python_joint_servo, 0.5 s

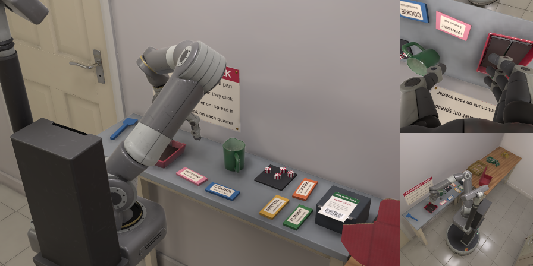R joints 52 40 92 123 -84 86 -55, 491 94 116, 17 -19 -97, -10 97 -21, 93, tips 0 -59 176, 30 57 178, 0 57 179, -30 57 178. Torso joints 669. Camera -762 -854 1049, 71 49 -51, 55 -84 -5
arm.servo_j([0.901, 0.694, 1.602, 2.138, -1.460, 1.499, -0.955])
arm.gripper.move(0.093)
arm.move_thumb(0.000, -0.059, 0.176)
arm.move_index(0.030, 0.057, 0.178)
arm.move_middle(0.000, 0.057, 0.179)
arm.move_ring(-0.030, 0.057, 0.178)
torso.move(0.669)

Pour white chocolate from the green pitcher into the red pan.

arm.servo_j([1.355, 0.920, 1.903, 2.341, -1.658, 1.334, -1.102])
arm.gripper.move(0.094)
arm.move_thumb(0.000, -0.060, 0.176)
arm.move_index(0.030, 0.058, 0.178)
arm.move_middle(0.000, 0.058, 0.178)
arm.move_ring(-0.030, 0.058, 0.178)
